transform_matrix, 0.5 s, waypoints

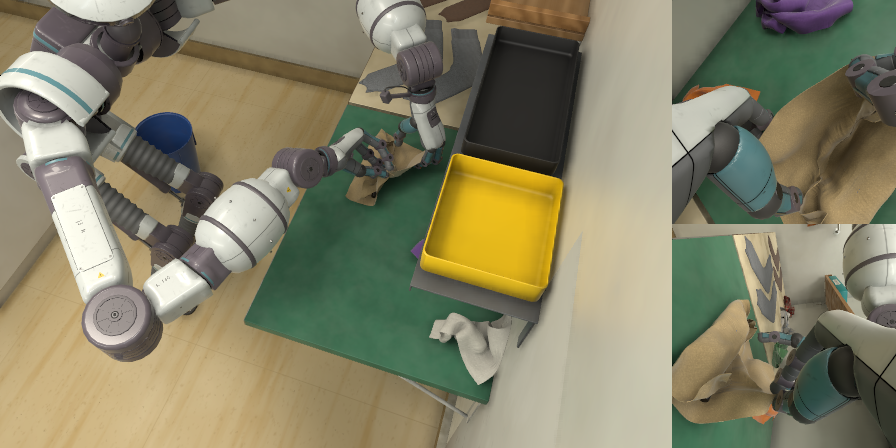R 749 27 907, 74 21 -63, -9 97 22, 0, tips 20 47 154, 31 62 155, 5 60 154. L 788 153 844, -36 14 -92, -85 36 39, 46, tips 22 -24 153, 30 -90 155, 6 -91 154. Base. Camera 931 -805 1918, -19 53 -83, 95 32 -1
right matrix: -0.663 -0.090 0.743 0.749 0.107 0.971 0.213 0.027 -0.741 0.220 -0.634 0.907; gripper: 0.000; thumb: 0.020 0.047 0.154; index: 0.031 0.062 0.155; middle: 0.005 0.060 0.154
left matrix: -0.385 -0.848 -0.364 0.788 -0.923 0.358 0.142 0.153 0.010 0.390 -0.921 0.844; gripper: 0.046; thumb: 0.022 -0.024 0.153; index: 0.030 -0.090 0.155; middle: 0.006 -0.091 0.154
base: 0.000 0.000 0.000

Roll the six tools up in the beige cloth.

right matrix: -0.663 -0.090 0.743 0.749 0.107 0.971 0.212 0.028 -0.741 0.220 -0.634 0.907; thumb: 0.022 0.060 0.150; index: 0.030 0.053 0.152; middle: 0.006 0.057 0.153
left matrix: -0.385 -0.858 -0.339 0.794 -0.923 0.362 0.133 0.154 0.008 0.364 -0.931 0.846; gripper: 0.030; thumb: 0.022 -0.032 0.154; index: 0.030 -0.081 0.155; middle: 0.006 -0.081 0.154
